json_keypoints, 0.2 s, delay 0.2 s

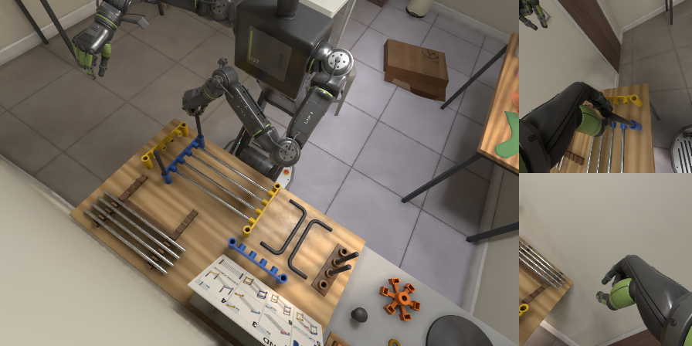R 498 -361 403, 42 0 -91, 89 18 42, 7, tips 15 31 125, 16 63 125, 6 43 74, -10 40 66, -22 39 59. L 327 -143 233, 0 -2 -100, -50 86 -1, 7, tips 15 -35 123, 24 -57 125, 6 -57 125, -10 -43 56, -21 -40 53. Base. Camera 793 339 1037, -43 -17 -89, -55 83 11
{"right": {"points": [447.5, -361.2, 511.8, 486.2, -363.2, 397.4, 510.3, -358.5, 408.7], "thumb": [14.9, 30.8, 124.5], "index": [15.6, 62.5, 125.2], "middle": [6.4, 43.3, 74.1], "ring": [-9.5, 40.2, 66.1], "little": [-21.5, 38.8, 59.4]}, "left": {"points": [326.5, -140.7, 353.0, 319.9, -130.8, 232.9, 333.6, -154.3, 233.2], "thumb": [14.9, -34.7, 123.5], "index": [23.7, -56.7, 125.0], "middle": [5.7, -56.9, 124.8], "ring": [-10.1, -43.2, 56.0], "little": [-21.0, -39.7, 52.7]}, "base": [0.0, 0.0, 0.000]}

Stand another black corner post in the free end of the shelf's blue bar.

{"right": {"points": [447.5, -361.4, 511.7, 486.3, -363.4, 397.4, 510.2, -358.7, 408.6], "thumb": [15.6, 31.2, 123.8], "index": [15.5, 62.6, 125.2], "middle": [6.3, 43.3, 74.2], "ring": [-9.5, 40.2, 66.2], "little": [-21.3, 38.8, 59.1]}, "left": {"points": [327.0, -140.3, 340.6, 322.1, -133.4, 220.5, 332.2, -150.7, 220.8], "thumb": [15.4, -42.2, 121.0], "index": [22.7, -52.1, 122.9], "middle": [5.7, -53.3, 123.2], "ring": [-10.4, -42.6, 55.9], "little": [-21.0, -38.7, 53.7]}}
